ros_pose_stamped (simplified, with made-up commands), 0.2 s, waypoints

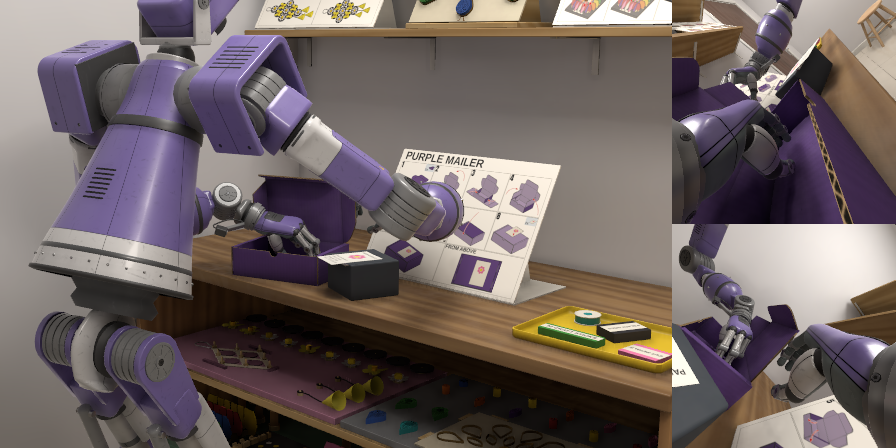R 525 -133 124, 33 69 -64, -5 69 72, 31, tips 15 24 125, 24 70 125, 7 70 125, -10 40 66. L 463 -9 25, 35 -33 -88, -11 91 -39, 28, tips 14 -27 123, 24 -70 126, 6 -70 125, -10 -40 66. Base. Camera -1252 -1174 524, 83 52 -19, 53 -85 0
right_pose: {position: {x: 0.5245, y: -0.1325, z: 0.1239}, orientation: {x: 0.041, y: 0.905, z: 0.389, w: 0.165}}
right_gripper: {position: 0.0309}
right_thumb: {thumb_x: 0.0147, thumb_y: 0.0238, thumb_z: 0.1248}
right_index: {index_x: 0.0236, index_y: 0.0696, index_z: 0.1250}
right_middle: {middle_x: 0.0066, middle_y: 0.0697, middle_z: 0.1247}
right_ring: {ring_x: -0.0099, ring_y: 0.0401, ring_z: 0.0657}
left_pose: {position: {x: 0.4626, y: -0.0085, z: 0.0248}, orientation: {x: -0.091, y: 0.964, z: -0.187, w: 0.164}}
left_gripper: {position: 0.0283}
left_thumb: {thumb_x: 0.0138, thumb_y: -0.0268, thumb_z: 0.1235}
left_index: {index_x: 0.0239, index_y: -0.0700, index_z: 0.1257}
left_middle: {middle_x: 0.0059, middle_y: -0.0701, middle_z: 0.1251}
left_ring: {ring_x: -0.0099, ring_y: -0.0405, ring_z: 0.0658}
base: {forward: 0.0000, left: 0.0000, turn_left: 0.000}

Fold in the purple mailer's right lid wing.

right_pose: {position: {x: 0.5052, y: -0.1179, z: 0.1261}, orientation: {x: 0.049, y: 0.901, z: 0.391, w: 0.182}}
right_gripper: {position: 0.0320}
right_thumb: {thumb_x: 0.0146, thumb_y: 0.0240, thumb_z: 0.1248}
right_index: {index_x: 0.0238, index_y: 0.0699, index_z: 0.1260}
right_middle: {middle_x: 0.0057, middle_y: 0.0700, middle_z: 0.1244}
right_ring: {ring_x: -0.0099, ring_y: 0.0403, ring_z: 0.0653}
left_pose: {position: {x: 0.4607, y: -0.0080, z: 0.0142}, orientation: {x: -0.091, y: 0.964, z: -0.192, w: 0.157}}
left_gripper: {position: 0.0469}
left_thumb: {thumb_x: 0.0238, thumb_y: -0.0078, thumb_z: 0.1255}
left_index: {index_x: 0.0237, index_y: -0.0708, index_z: 0.1256}
left_ring: {ring_x: -0.0099, ring_y: -0.0405, ring_z: 0.0659}
base: {forward: 0.0002, left: 0.0001, turn_left: 0.000}
